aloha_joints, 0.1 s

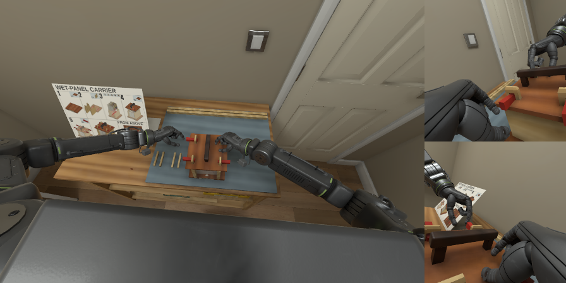R joints 24 39 -61 105 51 -20 16, 431 7 163, 0 57 -82, 76 54 37, 11, tips 13 22 104, 13 57 106, 5 36 62, -9 34 55, -18 33 50. L joints 52 63 -97 96 13 18 72, 447 178 152, 1 -57 -82, -77 52 -37, 12, tips 13 -22 105, 13 -57 106, 5 -36 62, -8 -34 55, -18 -33 50. Torso joints 909. Base. Head 5 60. Camera 119 7 742, 50 4 -87, 9 -100 0
[0.903, 1.101, -1.693, 1.680, 0.221, 0.310, 1.257, 0.15, 0.013, -0.022, 0.105, 0.013, -0.057, 0.106, 0.005, -0.036, 0.062, -0.008, -0.034, 0.055, -0.018, -0.033, 0.050, 0.420, 0.672, -1.067, 1.828, 0.889, -0.340, 0.283, 0.14, 0.013, 0.022, 0.104, 0.013, 0.057, 0.106, 0.005, 0.036, 0.062, -0.009, 0.034, 0.055, -0.018, 0.033, 0.050, 0.909, 0.000, 0.000, 0.000, 0.088, 1.046]

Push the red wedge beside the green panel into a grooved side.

[0.905, 1.099, -1.695, 1.675, 0.220, 0.313, 1.261, 0.15, 0.013, -0.022, 0.105, 0.012, -0.057, 0.106, 0.005, -0.037, 0.062, -0.008, -0.033, 0.055, -0.017, -0.033, 0.049, 0.424, 0.666, -1.079, 1.808, 0.898, -0.326, 0.271, 0.19, 0.011, 0.019, 0.105, 0.013, 0.057, 0.106, 0.005, 0.037, 0.063, -0.009, 0.034, 0.055, -0.018, 0.033, 0.049, 0.908, 0.000, 0.000, 0.000, 0.088, 1.046]
